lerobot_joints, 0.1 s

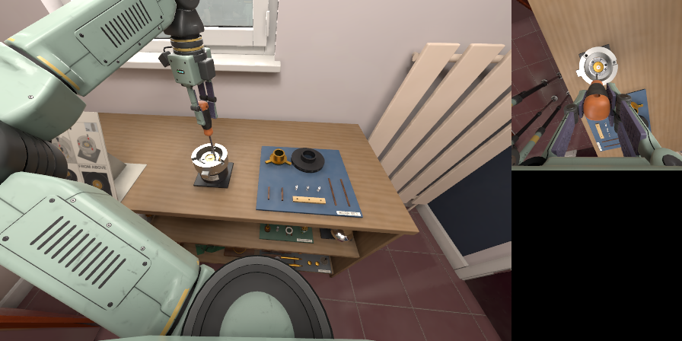R joints -72 118 69 91 60 108 -98, 662 147 274, 0 0 -100, 93 -36 0, 31. Torso joints 593. Base. Camera 235 1 520, 67 1 -74, 1 -100 0
{"j1.pos": -72.1, "j2.pos": 118.4, "j3.pos": 69.2, "j4.pos": 91.2, "j5.pos": 59.6, "j6.pos": 107.6, "j7.pos": -97.9, "grip.pos": 26, "t1.pos": 592.6, "forward.pos": 0.0, "left.pos": 0.0, "turn_left.pos": 0.0}

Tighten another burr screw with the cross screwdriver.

{"j1.pos": -72.2, "j2.pos": 118.2, "j3.pos": 69.3, "j4.pos": 91.6, "j5.pos": 59.8, "j6.pos": 107.3, "j7.pos": -98.1, "grip.pos": 18, "t1.pos": 592.6, "forward.pos": -0.1, "left.pos": 0.0, "turn_left.pos": 0.0}
